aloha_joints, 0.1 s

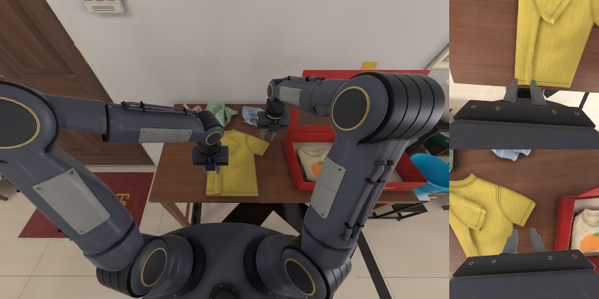R joints -28 34 -27 91 -7 60 9, 496 -176 110, 0 0 -100, -1 -100 0, 26. L joints -11 26 30 116 -33 60 61, 337 44 111, 0 0 -100, -1 -100 0, 26. Torso joints 425. Base. Head 0 54. Camera 45 0 649, 58 0 -81, 0 -100 0
[-0.184, 0.450, 0.531, 2.021, -0.576, 1.044, 1.058, 0.24, -0.487, 0.592, -0.464, 1.584, -0.114, 1.052, 0.155, 0.24, 0.425, 0.000, 0.000, 0.000, 0.001, 0.948]

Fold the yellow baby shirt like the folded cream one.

[-0.247, 0.489, 0.530, 2.023, -0.584, 1.029, 1.135, 0.24, -0.455, 0.630, -0.455, 1.534, -0.103, 1.054, 0.133, 0.24, 0.425, 0.000, 0.000, 0.000, 0.003, 0.948]
